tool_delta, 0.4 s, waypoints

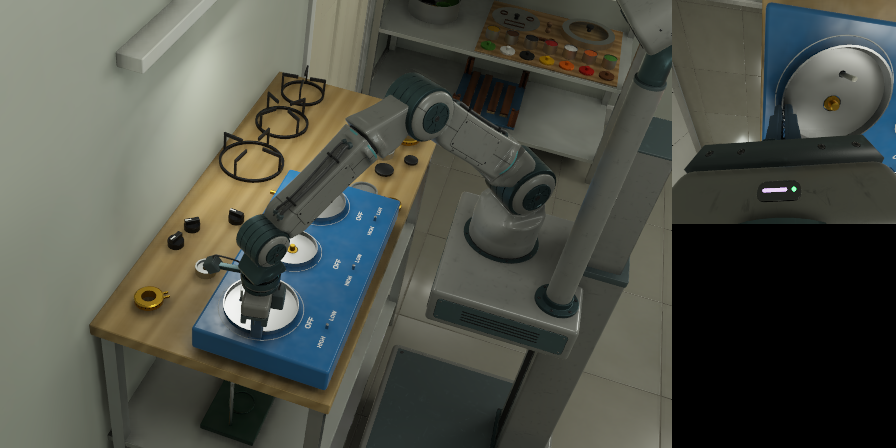R -15 1159 1002, 0 100 0, 11 0 99, 2. Base. Camera 1246, 7 66 75, 99 -11 0

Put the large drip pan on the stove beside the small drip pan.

R500500500500501500515 B500500499
